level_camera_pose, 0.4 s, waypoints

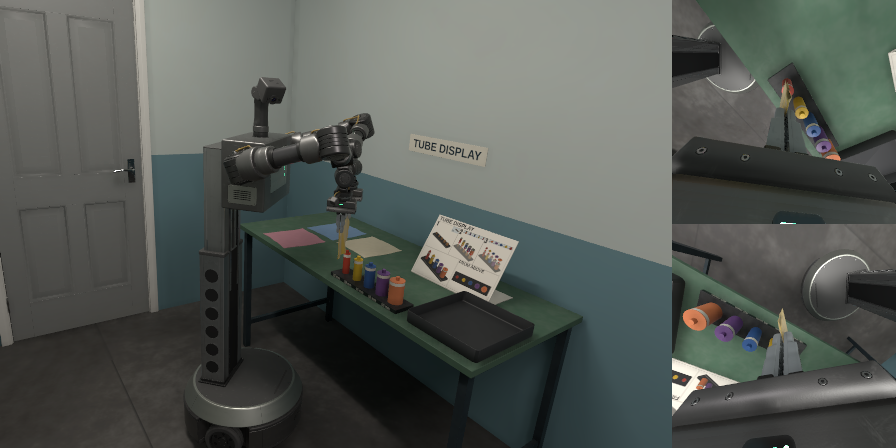R 56 553 1718, 0 100 0, -99 0 17, 3. L 91 554 1924, 0 100 0, 99 0 -16, 3. Base. Camera 1636, 2 30 95, 100 -7 0
R514638680500600500401500517003 L523638731500600500599500484003 B500500500

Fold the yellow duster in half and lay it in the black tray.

R514638679500600500401500517005 L523639731500600500599500484003 B500500355
